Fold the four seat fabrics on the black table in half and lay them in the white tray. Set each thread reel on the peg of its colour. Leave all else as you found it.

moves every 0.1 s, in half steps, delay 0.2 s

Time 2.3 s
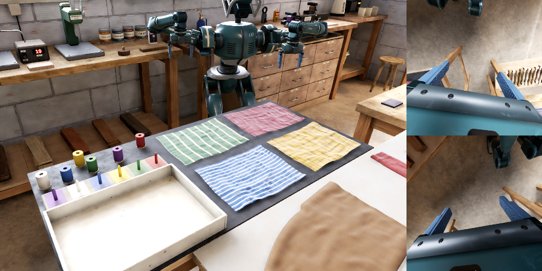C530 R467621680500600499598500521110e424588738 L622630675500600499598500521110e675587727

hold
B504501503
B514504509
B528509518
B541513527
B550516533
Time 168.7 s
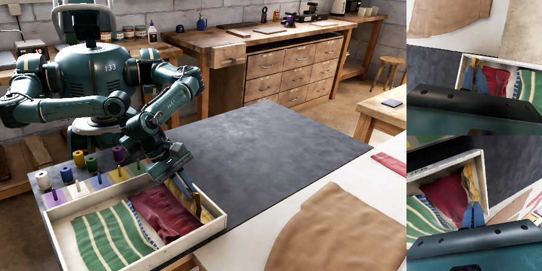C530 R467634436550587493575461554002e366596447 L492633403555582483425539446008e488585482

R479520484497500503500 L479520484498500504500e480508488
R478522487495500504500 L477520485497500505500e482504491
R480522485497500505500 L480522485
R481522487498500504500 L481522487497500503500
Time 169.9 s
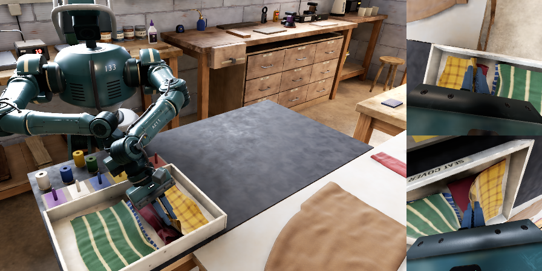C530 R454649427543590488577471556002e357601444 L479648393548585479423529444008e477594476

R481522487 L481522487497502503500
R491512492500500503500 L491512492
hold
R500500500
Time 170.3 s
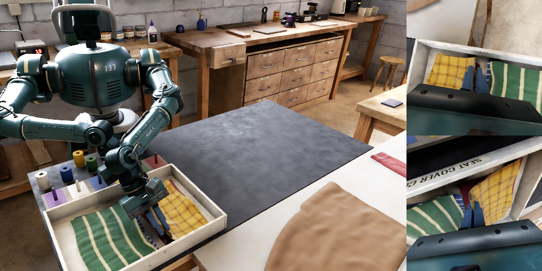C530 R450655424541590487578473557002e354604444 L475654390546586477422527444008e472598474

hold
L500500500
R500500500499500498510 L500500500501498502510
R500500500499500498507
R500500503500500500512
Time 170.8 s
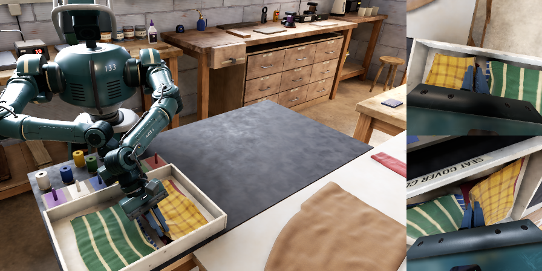C530 R450655424540591487578473557002e354604444 L475654390546586477422527444008e471598474

hold
R501498502500502500514 L501500502502500499508
R500498500
R497498500500500500509 L498500501500500500509
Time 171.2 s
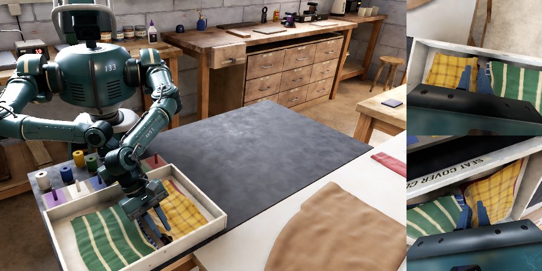C530 R450655424541590487578473557016e354604444 L475654390545586477422526443018e471598474

R497498500 L497498500
R497496497 L497496497
R489496493498500501500 L489494493498500501500
R480494488497500503500 L481494490498500504500
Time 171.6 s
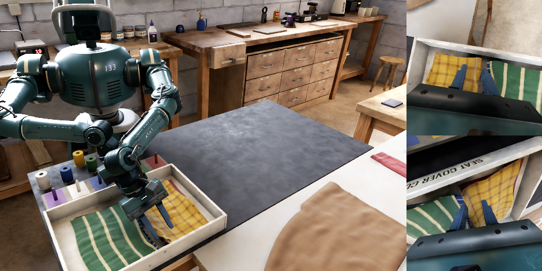C530 R450654424541590486578473556034e354604443 L475654390546586478422527443035e471598474

R478486489497500505500 L477486488497500505500
R481478493495500507500 L480478491495500507500
R483464498494500508500 L483464498494500508500
R488450507495500509522 L491450508494500508522
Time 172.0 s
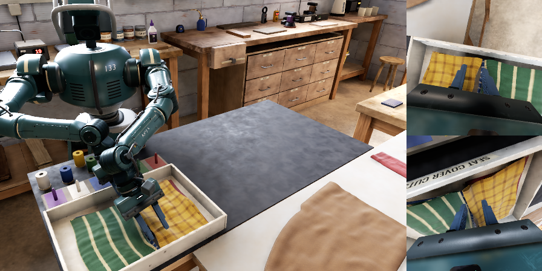C530 R446653422539591485579476557034e351602443 L471652388544587477421524443035e467598473

R497432518492500512500 L498432517492500512500e554456518
R505420527487500516500 L505420527490500516500e571448529
R510416534487500519500 L510416534487500519500e579452538
R513422534488500520500 L513422534487500519500e572464539
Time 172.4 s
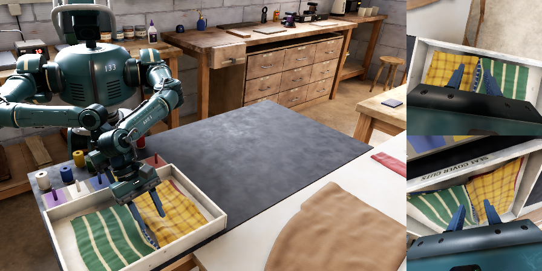C530 R444642423532593480580484558047e352594443 L469641390538588472420515442049e474591476

R509454521492500512500 L509452521492500512500e543480527
R504486507497500505500 Le513492510
hold
R499500498
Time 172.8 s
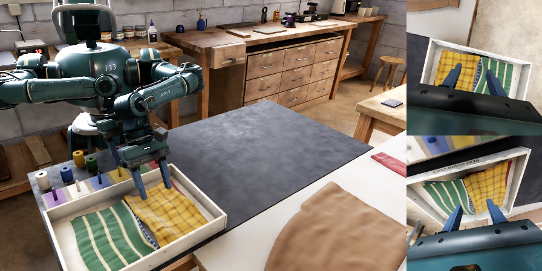C530 R446626430521594472581499558056e360582447 L471625396527589464419500441057e489583483

hold
hold
B498499504
B492495516
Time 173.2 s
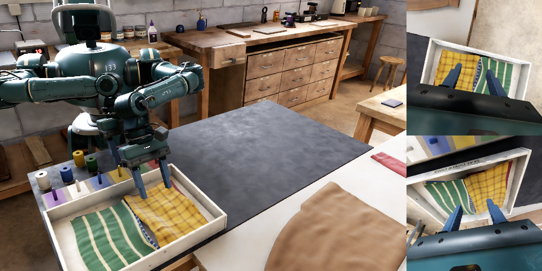C530 R446626430520594472581500558056e360582447 L471625396527589464419500441057e489583483

B484489533
B477483548
B472479559
B469476565
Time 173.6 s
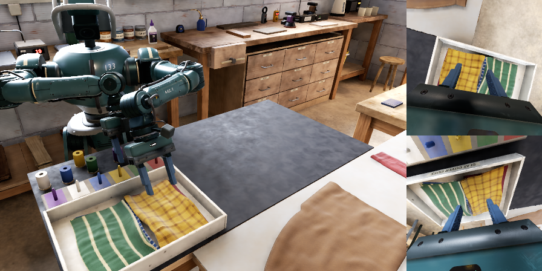C530 R449626435521594473578500562056e362582448 L475626403529589465422501437057e488583491

B468476566
B470478561
B475481552
B482486539
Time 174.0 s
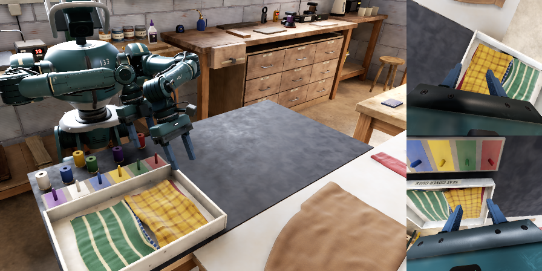C530 R455626458526594477565500576056e368582454 L488625431535589471435501424057e484583520

B490492523
hold
hold
hold
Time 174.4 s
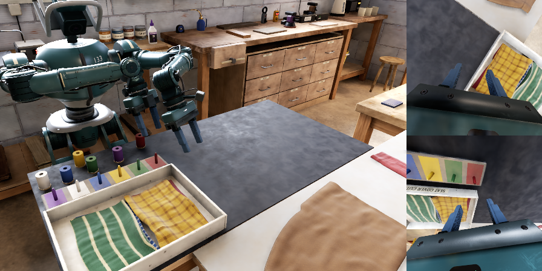C530 R457626473529594481555500583056e371582458 L492625450538589476445500416057e478583538

hold
hold
hold
R495502509503504503500 L510500531501498502500
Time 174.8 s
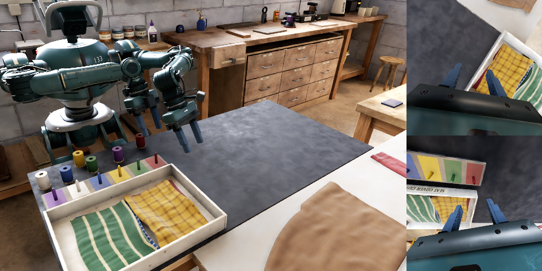C530 R457626473529594481555500583056e372582458 L493625450538589476445501416057e478583537

R488504520505508506500 L518498563502498506500
R488504526506510508500 L523496577502498506500
R486504524508510509500 L520498574504498505500
R487506522508510509500 L520500571505498506500
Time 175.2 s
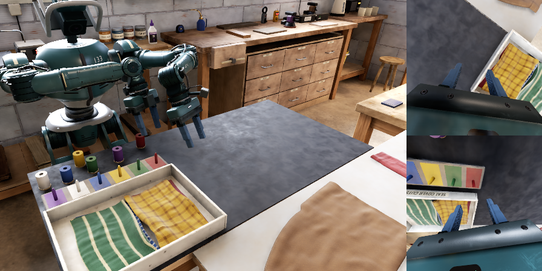C530 R456627475525595482558500581056e372582458 L495625459536590477446500416057e482583543

R488506523508512506500 L520498571504498507500
R488504523508512506500 L522498573502496506500
R486504524506510508500 L522498573504496505500e521498566
R486506524506510508500 L520498571505498506500e517496564
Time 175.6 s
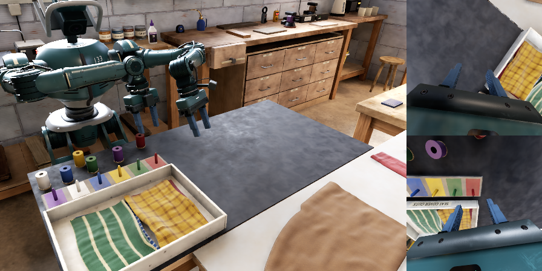C530 R453628480518597486565499576056e374582460 L500625475533592479447500415057e490583558

R486504524506510508500 L522498573505498506500
R488504523508510506500 L522498573504498507500
R487504522508510506500 L522498573502498506500
R485506523508510509500 L519498573504496505500
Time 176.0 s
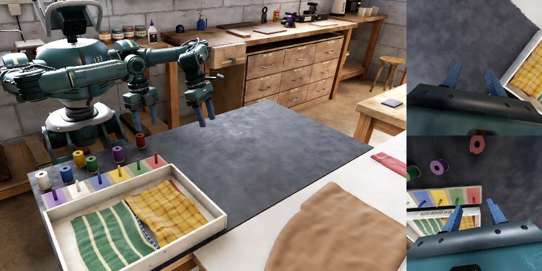C530 R450629486512599490571499570056e375582461 L504624491529594483449500414057e494583572

R488504523508510509500 L519498573505496506500
R488504523506510508500 L522498573505498506500
R488504523506510508503 L522498573504498505500
R486504524508510506500 L520498571502498506500
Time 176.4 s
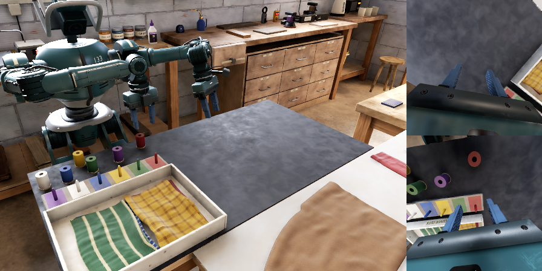C530 R447630491505600495576499565056e377583462 L509624507525596485451500413057e496586587

R488504523508510506500 L519498567502498506500
R493504514504506505500 L512500542503498503500
L503500513
R499500498
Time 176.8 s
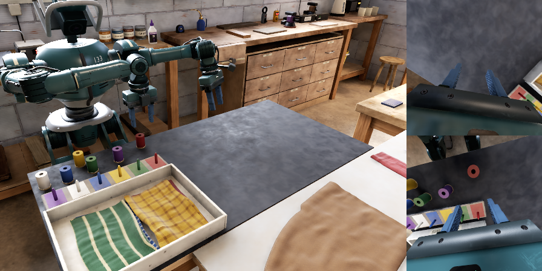C530 R445631496500600500581500559059e378584463 L513623522522597487452499412057e495589600

hold
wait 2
L502500499
hold
hold
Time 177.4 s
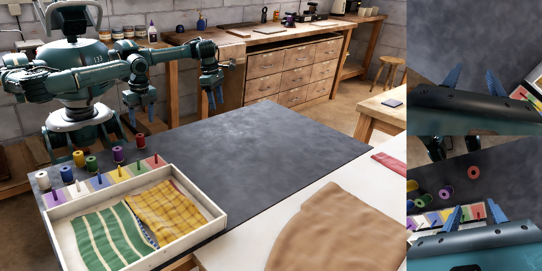C530 R444631496500600500581500559059e378584463 L513623522522597488452500412057e495589601

hold
R496512508
R493522519
R486520530
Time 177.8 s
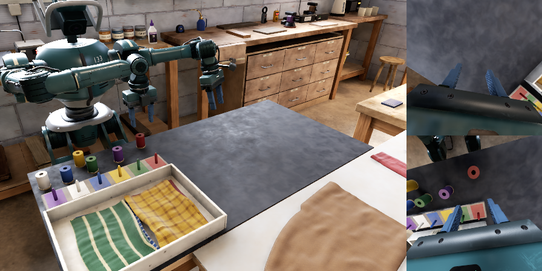C530 R444631496500600500581500559059e378584463 L513623522522597488452500412057e495589601

R481512539
R479512544
R481520542
R484542534
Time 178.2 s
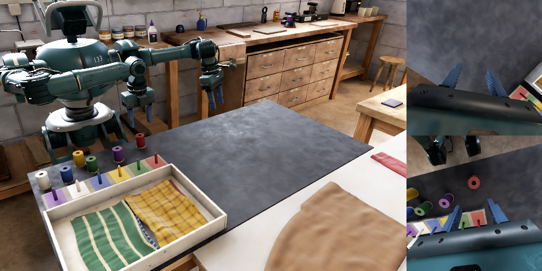C530 R441635503500600500581500559059e378585463 L513623522522597488452500412057e495589601

R489564525
R495564512
R498554504503500500500
R500546500
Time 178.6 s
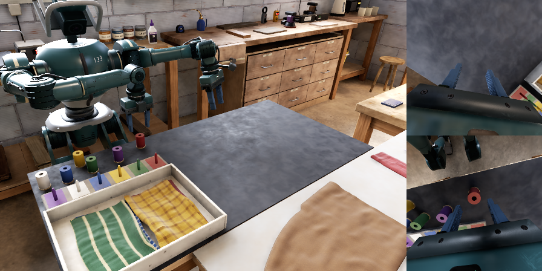C530 R438646510500600500581500559059e380589463 L513623522522597488452500412057e495589601

R500540500
R500534500
R500526500
R500514500
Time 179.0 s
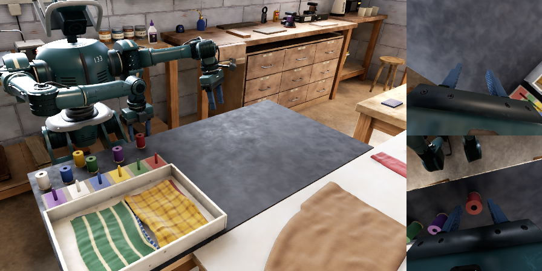C530 R438655510500600501581500559059e380595463 L513623522522597488452500412057e495589601

hold
hold
R500500500500500500497
hold
R500500500500500500497
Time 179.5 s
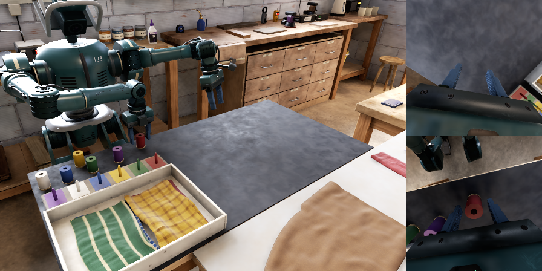C530 R438658510500600501581500559059e380597463 L513623522522597488452500412057e495589601

R500500500500500500497
R500500500500500500497
R500500500500500500497
R500498500500500500497
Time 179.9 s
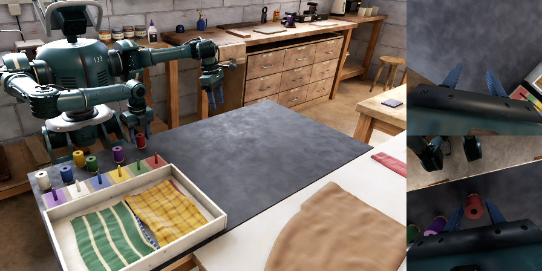C530 R438658510500600501581500559053e380597463 L513623522522597488452500412057e495589601

R500498500500500500497
R500500500500500500497
R500500500500500500497
R500500500500500500497
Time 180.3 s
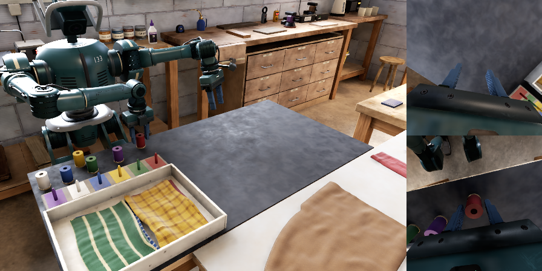C530 R438658510500600501581500559047e380597463 L513623522522597488452500412057e495589601

R500500500500500500497
R500500500500500500497
R500500500500500500497
R500500500500500500497
